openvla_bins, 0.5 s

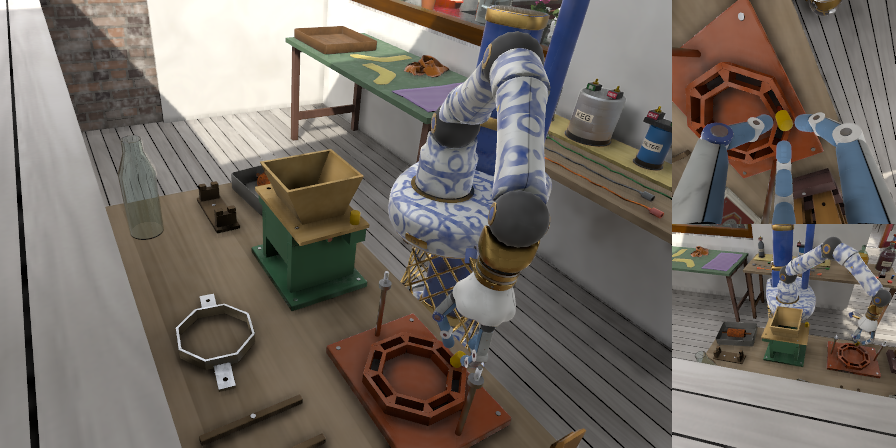R 204 196 783, -13 81 58, 87 38 -33, 29, tips 0 -23 147, 20 11 147, -19 11 146. Camera 663, 6 -83 -55

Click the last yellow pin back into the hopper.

126 140 137 128 127 127 23 128 135 128 123 124 128 134 125 129
